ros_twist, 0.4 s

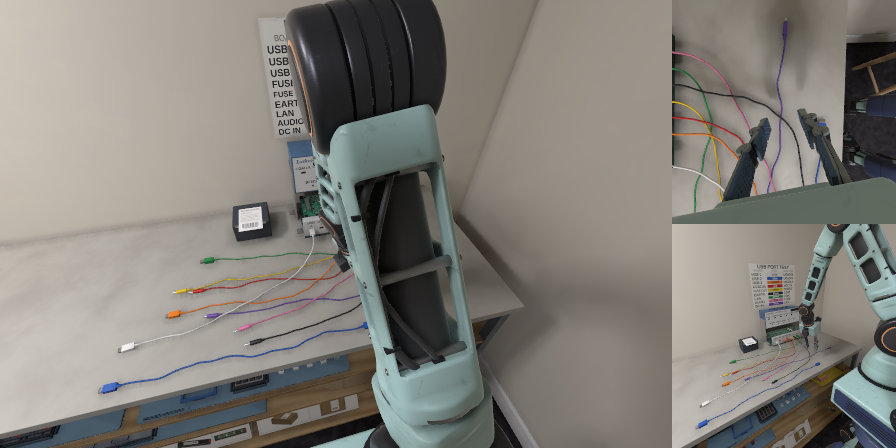R 429 -78 938, 10 -30 -95, -96 -27 -1, 50. Base. Camera 1 115 1554, 72 -18 -67, -24 -97 0

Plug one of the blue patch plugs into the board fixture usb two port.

twist: {linear: {x: -0.154, y: 0.045, z: -0.072}, angular: {x: 0.01, y: 0.00, z: -0.60}}
gripper: {position: 0.050}
cmd_vel: {linear: {x: 0.000, y: 0.000}, angular: {z: 0.000}}
